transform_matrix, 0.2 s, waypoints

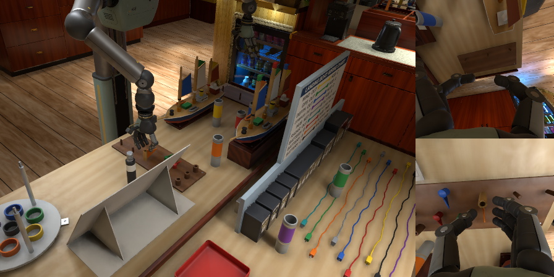R 498 -419 897, -1 0 -100, -99 11 1, 28, tips 0 -23 145, 23 23 146, 0 22 147, -23 22 146. L 581 291 1142, 0 0 -100, -90 43 0, 32, tips 0 26 129, 23 -103 129, 0 -24 131, -23 -103 129. Base. Camera 1236 -1260 1726, -38 72 -57, 86 51 7
right matrix: -0.114 -0.993 -0.006 0.498 -0.994 0.114 0.001 -0.419 -0.001 0.006 -1.000 0.897; gripper: 0.028; thumb: 0.000 -0.023 0.145; index: 0.023 0.023 0.146; middle: 0.000 0.022 0.147; ring: -0.023 0.022 0.146
left matrix: -0.425 -0.905 0.000 0.581 -0.905 0.425 -0.004 0.291 0.004 -0.001 -1.000 1.142; gripper: 0.032; thumb: 0.000 0.026 0.129; index: 0.023 -0.103 0.129; middle: 0.000 -0.024 0.131; ring: -0.023 -0.103 0.129
base: 0.000 0.000 0.000

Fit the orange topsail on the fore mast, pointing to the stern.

right matrix: -0.105 -0.994 -0.007 0.500 -0.994 0.105 0.002 -0.418 -0.001 0.007 -1.000 0.872
